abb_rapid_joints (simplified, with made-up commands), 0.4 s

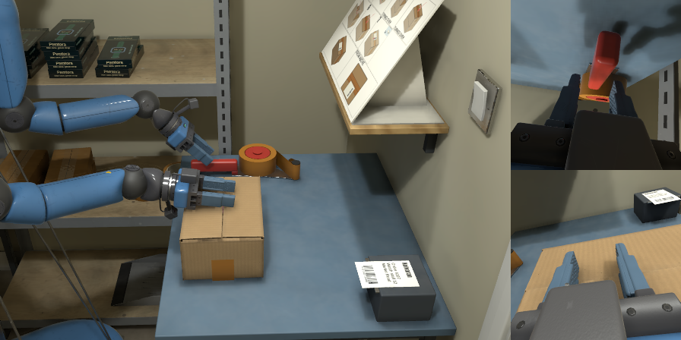R joints -43 5 74 -90 -42 98, 571 39 130, 99 1 -14, 1 -100 0, 50. L joints 22 -11 102 20 -49 151, 499 325 64, 71 1 -71, -1 100 0, 40. Torso joints 754. Base. Camera 617 -994 834, 1 85 -53, 100 -1 1
T_ROB_R: MoveAbsJ [-43.0,4.9,73.8,-90.2,-42.0,97.8], v10, fine, tool0;
T_ROB_R: g_MoveTo 49.8;
T_ROB_L: MoveAbsJ [22.2,-11.2,101.8,19.8,-49.4,151.3], v10, fine, tool0;
T_ROB_L: g_MoveTo 39.8;
Set_torso [754.2];
Set_base [0.0,0.0,0.0];

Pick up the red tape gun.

T_ROB_R: MoveAbsJ [-42.9,4.9,73.2,-89.6,-42.1,97.7], v20, fine, tool0;
T_ROB_L: MoveAbsJ [19.4,-4.2,87.7,19.6,-41.9,151.7], v150, fine, tool0;
T_ROB_L: g_MoveTo 51.8;
Set_base [0.2,0.0,0.0];
